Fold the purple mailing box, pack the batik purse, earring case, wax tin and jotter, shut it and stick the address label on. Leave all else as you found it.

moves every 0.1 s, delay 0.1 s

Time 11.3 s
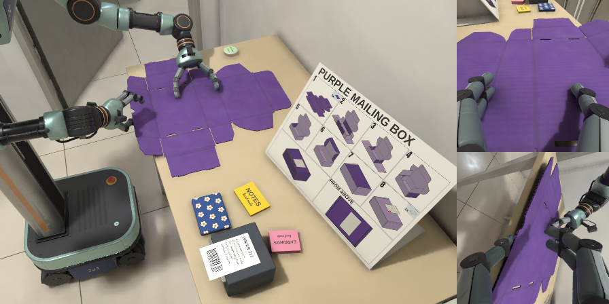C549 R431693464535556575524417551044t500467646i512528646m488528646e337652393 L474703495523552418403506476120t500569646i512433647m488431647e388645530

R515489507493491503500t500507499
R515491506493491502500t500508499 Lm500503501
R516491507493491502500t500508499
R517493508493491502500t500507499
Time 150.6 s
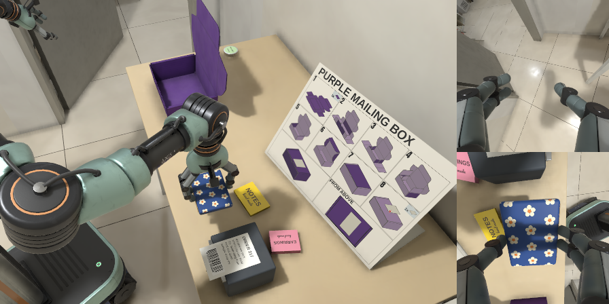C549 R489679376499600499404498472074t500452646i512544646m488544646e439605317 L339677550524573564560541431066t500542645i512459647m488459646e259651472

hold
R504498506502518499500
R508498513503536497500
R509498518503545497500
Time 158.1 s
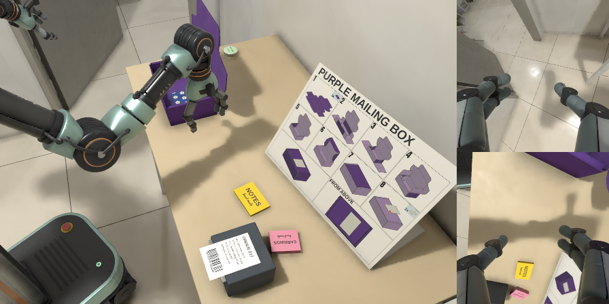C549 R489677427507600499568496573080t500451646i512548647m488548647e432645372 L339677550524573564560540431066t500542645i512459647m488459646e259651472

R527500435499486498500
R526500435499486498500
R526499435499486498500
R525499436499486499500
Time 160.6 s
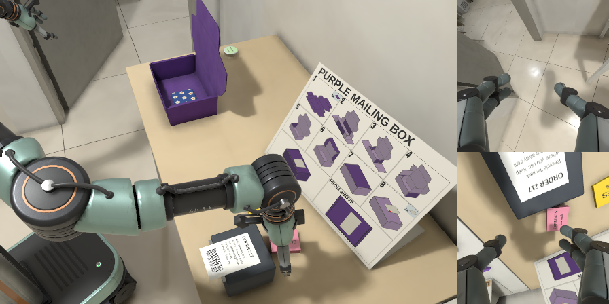C549 R529678339517598501499499600081t500450646i512549647m488549647e442607321 L339676550524573564560541431066t500542645i512459647m488459646e259651472

hold
hold
B504502503
B512506511
B520511518
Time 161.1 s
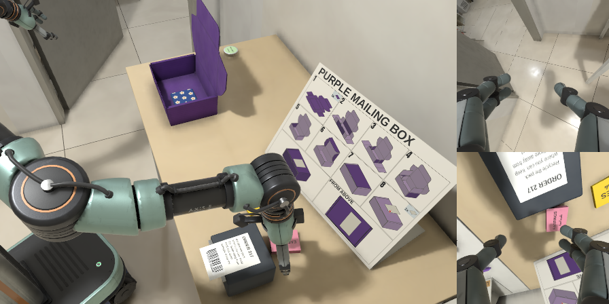C549 R530678342517598502498498600081t500450646i512549647m488549647e443607324 L338676551523573564561541432066t500542645i512459647m488459646e259651473

B521511519
hold
R499499499
hold
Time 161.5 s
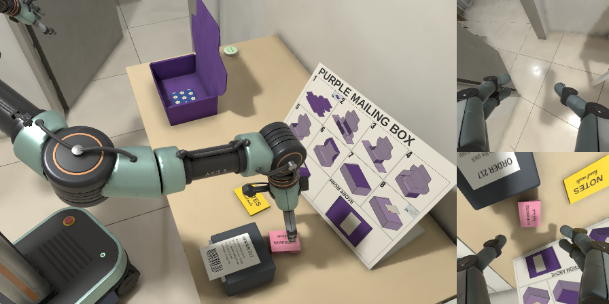C549 R534678359517599501494500600081t500450646i512549647m488549647e448607335 L335678560521574564563540433066t500542645i512459647m488459646e257651477

hold
hold
hold
hold
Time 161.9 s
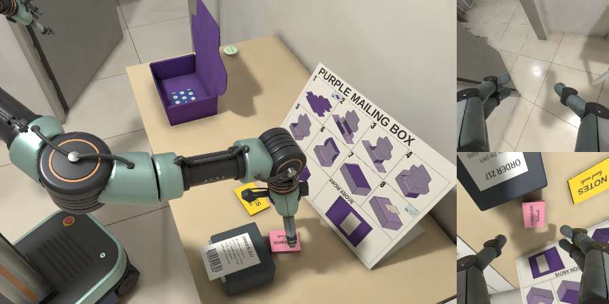C549 R533678355517598503495498600081t500450646i512549647m488549647e447607334 L334676557521573565563541434066t500542645i512459647m488459646e258651477

hold
hold
hold
hold
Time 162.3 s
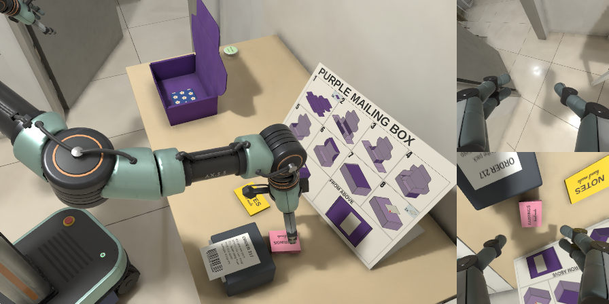C549 R533678356517598502495499600081t500450646i512549647m488549647e447607334 L334676558521573565563541434066t500542645i512459647m488459646e258651477

hold
R499502501
R499519500
R498536499
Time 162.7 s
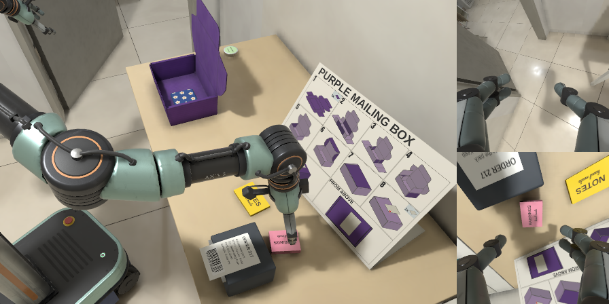C549 R534679356517598502494499600081t500450646i512549647m488549647e447610336 L334677558521573565563541434066t500542645i512459647m488459646e258651477

R498540499
R499533500
R499520500
hold
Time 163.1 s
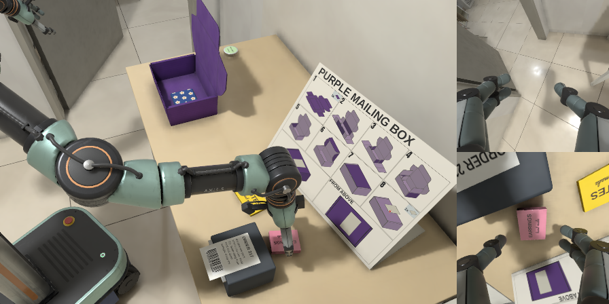C549 R533695356517599503495498600081t500450646i512549647m488549647e447619342 L335676558521573565563541434066t500542645i512459647m488459646e258651477

hold
R498498500
R499500500t500505500i500496500m500496500
R500505500m500495500
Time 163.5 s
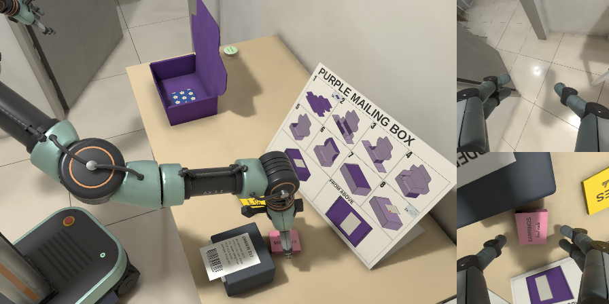C549 R533696356517598502495499600080t500451646i512548647m488548647e447620343 L334676558521573565563541434066t500542645i512459647m488459646e258651477

R500512499i500496500m500495500
R500515500i500497500
R500515499t500497500i500500499m500499500
R499510500t500502500i500496500m500496500
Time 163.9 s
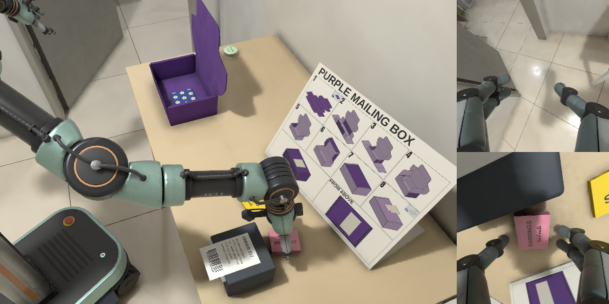C549 R534701356517598503495498600072t500455646i512544647m488544647e447622347 L334676558521573565563541434066t500542645i512459647m488459646e258651477

R499506499t500501500i500499500m500499500
Rt500505500i500496500m500496500
Rt500501500i500501500m500501500
R499499500i500501500
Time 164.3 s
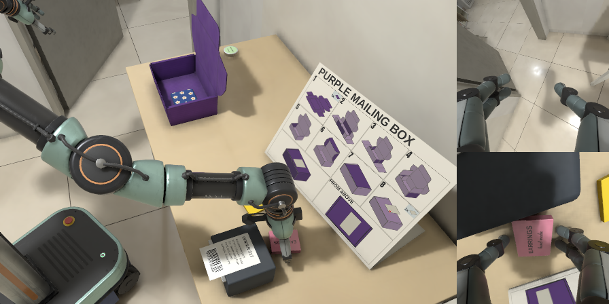C549 R534703355517598503494498600068t500457646i512542646m488541647e448623349 L334676558521573565563541434066t500542645i512459647m488459646e258651477

Rt500505500i500495500m500495500
Rt500505500m500495500
Rt500505500m500495500
Rt500505500i500495500m500495500
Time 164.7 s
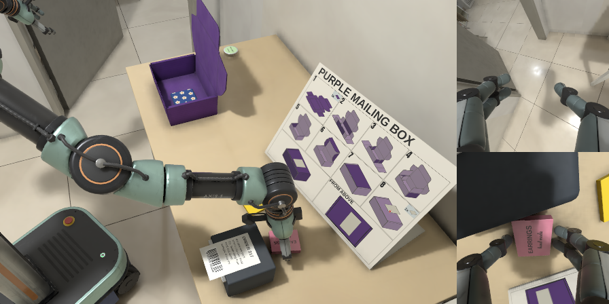C549 R534703356517598502495498600060t500461646i512539646m488537647e448623349 L334677558521573565563541434066t500542645i512459647m488459646e258651477

Rt500505500i500495500m500495500
Rt500505500i500495500m500495500
Rt500501500i500495500m500499500
Ri500495500
Rt500502499i500499500m500499500
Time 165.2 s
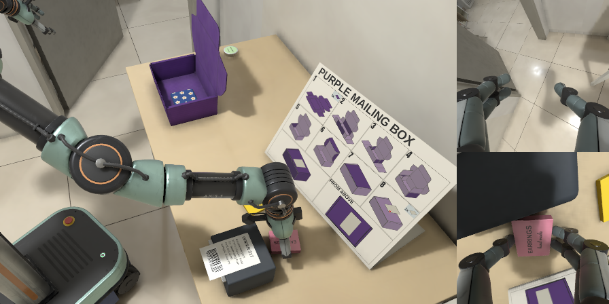C549 R534703356517598503495498600053t500464646i512534647m488534647e448623349 L334676558521573565563541434066t500542645i512459647m488459646e258651477

Rt500509498i500496499m500494499
Rt500516497i500491499m500489498
Rt500519495i500486497m500485497
hold
Rt500518495i500485497m500484496
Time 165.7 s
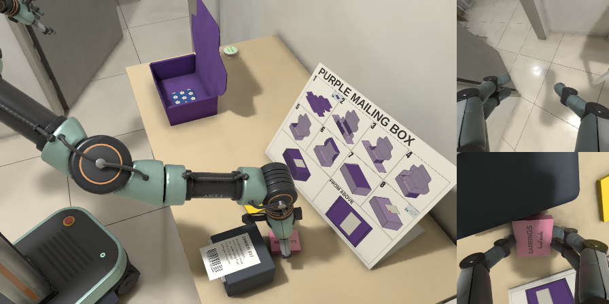C549 R534703355517598502495498600049t500468645i512534646m488533646e448623349 L334676558521573565563541434066t500542645i512459647m488459646e258651477

Rm500484497
R499497500
R499493500
R499486499
R499478499
R499468499
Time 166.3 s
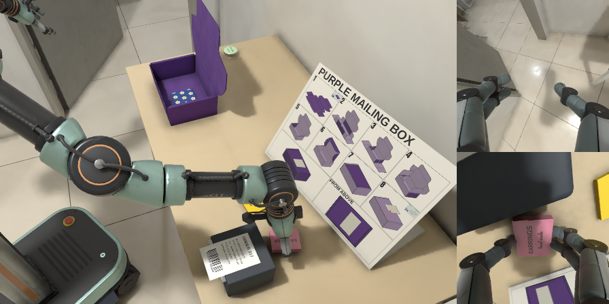C549 R534700355517598502495499600049t500468645i512534646m488533647e447621345 L335676558521573565563541434066t500542645i512459647m488459646e258651477

R498458500
R498454500
R498458500
R499468500
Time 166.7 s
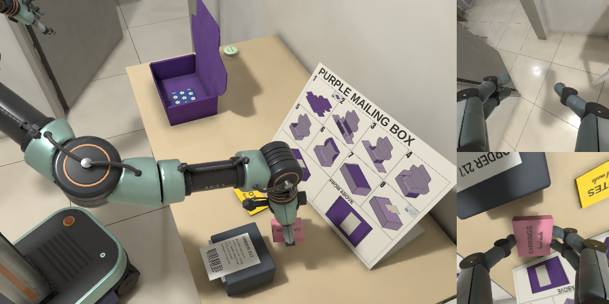C549 R534682355518598502495499600049t500468645i512534646m488533647e447611336 L334676558521573565563541434066t500542645i512459647m488459646e258651477

R499485500
hold
R499499500
hold
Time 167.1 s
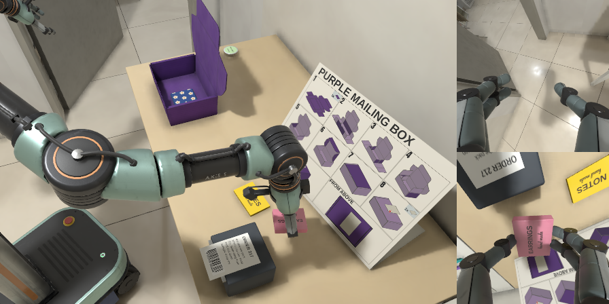C549 R534678355517598502495499600049t500468645i512534646m488533647e448608335 L334676558521573565563541434066t500542645i512459647m488459646e258651477

R490498510500496501500
R476497530500489504500
R465497545500484505500
R461498550500482505500
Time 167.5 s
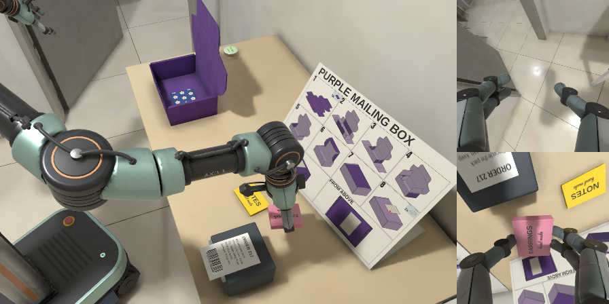C549 R528678363514599504485498599049t500468645i512534646m488533647e447606333 L335676558521573565563541434066t500542645i512459647m488459646e258651477

R459498551500481504500
R460498551501481504500
R461498551501480503500
R463498550502480502500
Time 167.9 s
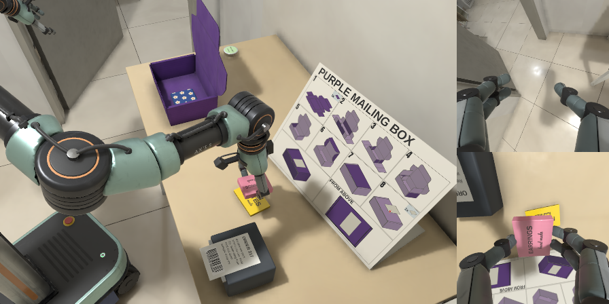C549 R512678384507600506459497591049t500468645i512534646m488533647e445610333 L334676558521573565563541434066t500542645i512459647m488459646e258651477

R462498552502480501500
R463499552502480500500
R463499553503479499500
R464498553503479499500
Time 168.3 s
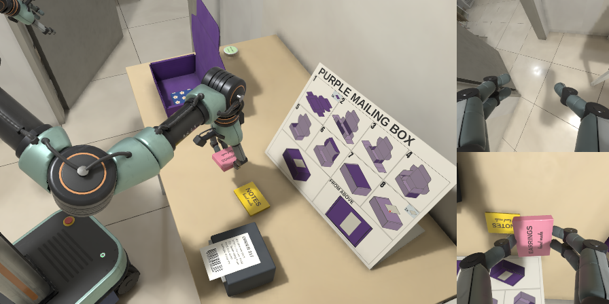C549 R496678409504599511432494573049t500468645i512534646m488533647e442625341 L334676558521573565563541434066t500542645i512459647m488459646e258651477

R465498553503479499500
R465499555504479498500
R467499554504479498500
R467498555503479498500
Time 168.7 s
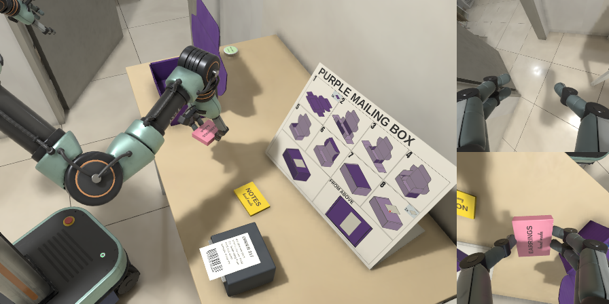C549 R482678431502599517413493550049t500468645i512534646m488533647e436642359 L334676558521573565563541434066t500542645i512459647m488459646e258651477

R469498556503479498500
R470499555503479498500
R471499556503479498500
R472499556502480498500
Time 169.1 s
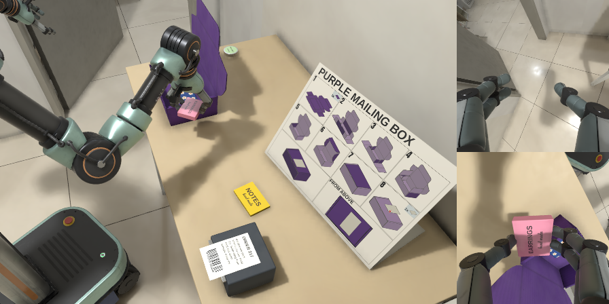C549 R471678451499598520403494525049t500468645i512534646m488533647e425652385 L334677558521573565563541434066t500542645i512459647m488459646e258651477

R473498557500480499500
R474498557499480500500
R475498558498480500500
R476499558498480499500
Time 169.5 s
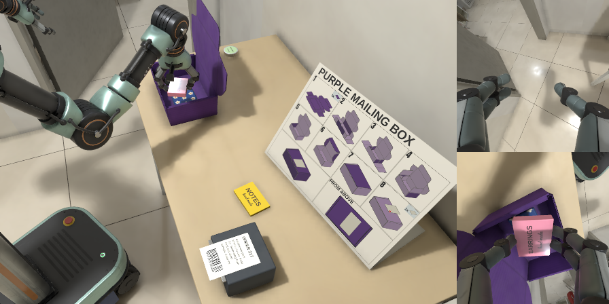C549 R460677475494598519400495496049t500468645i512534646m488533647e415649412 L334677558521573565563541434066t500542645i512459647m488459646e258651477

R477498558499480498500
R476498558500480497500
R481498545501485497500
R490498522501493498500
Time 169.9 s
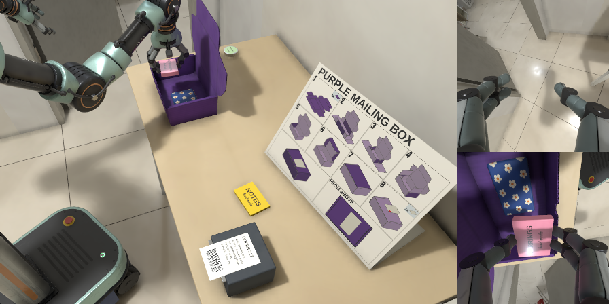C549 R451677500491598515405497468049t500468645i512534646m488533647e410639430 L334677558521573565563540434066t500542645i512459647m488459646e257651477

hold
hold
hold
hold
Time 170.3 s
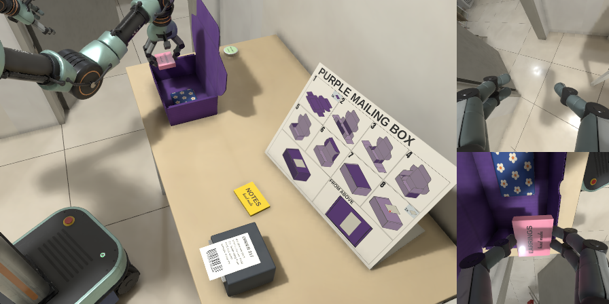C549 R450677503492598516406498465049t500468645i512534646m488533647e409638431 L334677558521573565563540434066t500542645i512459647m488459646e257651477

R500500499
R501500498
R502500497
hold
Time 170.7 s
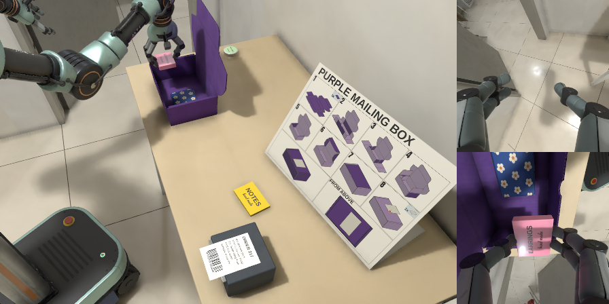C549 R450677503492598516406498465049t500468645i512534646m488533647e409638431 L334677558521573565563540434066t500542645i512459647m488459646e257651477

hold
hold
R509516503
R518534507
